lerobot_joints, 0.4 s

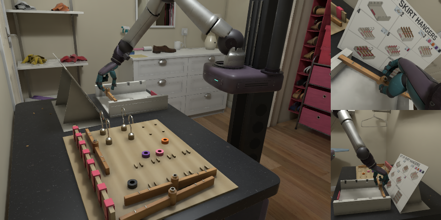R joints 28 55 -11 83 71 35 -99, 591 -268 844, -2 2 -100, 99 16 -2, 33, tips 15 23 124, 24 71 125, 7 71 125, -9 40 65, -21 39 57. Torso joints 692. Base. Camera 649 987 1223, -27 -89 -37, -96 28 3
{"j1.pos": 28.4, "j2.pos": 54.8, "j3.pos": -10.9, "j4.pos": 83.2, "j5.pos": 70.6, "j6.pos": 34.9, "j7.pos": -99.5, "grip.pos": 35, "thumb_x.pos": 14.9, "thumb_y.pos": 22.6, "thumb_z.pos": 124.2, "index_x.pos": 23.6, "index_y.pos": 70.8, "index_z.pos": 125.5, "middle_x.pos": 6.5, "middle_y.pos": 70.8, "middle_z.pos": 125.0, "ring_x.pos": -9.4, "ring_y.pos": 39.8, "ring_z.pos": 65.4, "little_x.pos": -20.9, "little_y.pos": 38.5, "little_z.pos": 57.4, "t1.pos": 691.6, "forward.pos": 0.0, "left.pos": 0.0, "turn_left.pos": 0.0}

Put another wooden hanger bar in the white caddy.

{"j1.pos": 22.0, "j2.pos": 44.5, "j3.pos": -10.9, "j4.pos": 93.5, "j5.pos": 69.3, "j6.pos": 33.5, "j7.pos": -98.2, "grip.pos": 34, "thumb_x.pos": 15.1, "thumb_y.pos": 22.5, "thumb_z.pos": 124.3, "index_x.pos": 23.3, "index_y.pos": 70.6, "index_z.pos": 125.5, "middle_x.pos": 6.5, "middle_y.pos": 70.9, "middle_z.pos": 125.0, "ring_x.pos": -10.4, "ring_y.pos": 39.9, "ring_z.pos": 66.5, "little_x.pos": -20.9, "little_y.pos": 38.6, "little_z.pos": 59.1, "t1.pos": 692.1, "forward.pos": 0.1, "left.pos": 0.1, "turn_left.pos": 0.0}
